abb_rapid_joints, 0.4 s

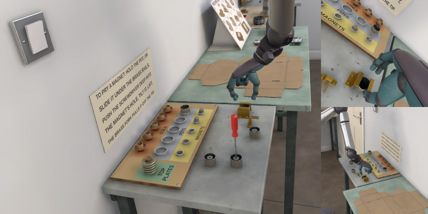R joints 13 60 -30 105 -65 -45 46, 495 -220 55, 0 0 -100, 100 9 0, 44, tips 15 17 124, 24 77 125, 7 76 125, -10 40 66, -21 39 59. Torso joints 787. Base. Camera 242 772 554, 46 -77 -44, -88 -44 -15
MoveAbsJ [13.0,60.3,-29.6,105.3,-65.5,-45.4,46.2], vmax, fine, tool0;
g_MoveTo 43.9;
Set_thumb [14.6,17.5,124.4];
Set_index [23.9,76.6,125.4];
Set_middle [6.7,76.1,125.0];
Set_ring [-9.8,39.9,66.0];
Set_little [-21.0,38.8,59.4];
Set_torso [787.1];
Set_base [0.0,0.0,0.0];

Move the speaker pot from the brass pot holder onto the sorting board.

MoveAbsJ [13.9,65.6,-28.0,103.0,-60.7,-45.9,42.3], vmax, fine, tool0;
g_MoveTo 45.0;
Set_thumb [14.6,16.5,124.4];
Set_index [23.9,76.0,125.4];
Set_middle [6.7,77.0,125.0];
Set_ring [-9.9,40.7,65.5];
Set_little [-20.7,38.8,59.4];
Set_base [0.2,-0.1,0.0];
